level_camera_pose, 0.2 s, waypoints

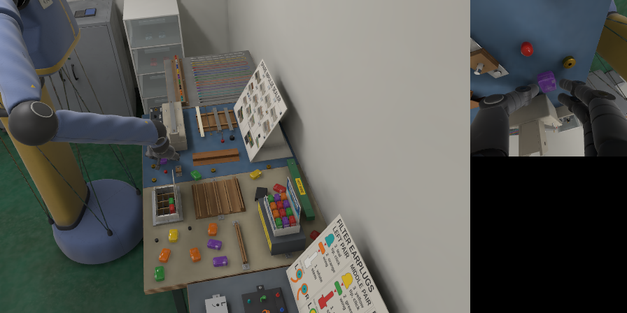R -355 1159 1301, -14 79 60, -96 -25 10, 36, tips 0 -30 176, 15 29 178, -15 29 179. Base. Camera 1188, -2 67 74, 100 3 0
R411790575486579560404475510036t500500500i500500500m500500500 B500500500

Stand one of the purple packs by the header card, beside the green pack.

R411790575485579560404474511024t500505500i500495500m500494499
